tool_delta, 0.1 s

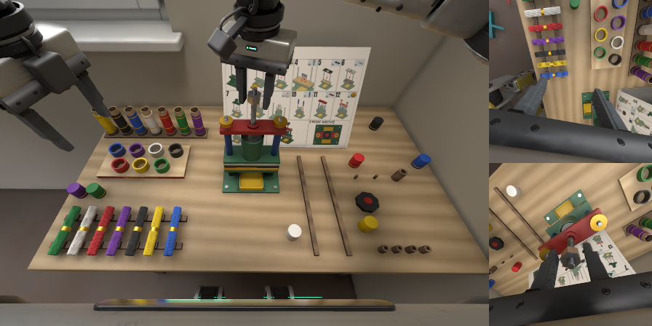R 20 249 329, 0 100 0, -93 0 37, 39. L -259 226 232, 0 100 -1, 33 1 94, 70. Base. Head 0 55. Camera 535, 0 82 57, 100 0 0

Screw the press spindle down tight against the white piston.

R500500500500500499500 L500500500
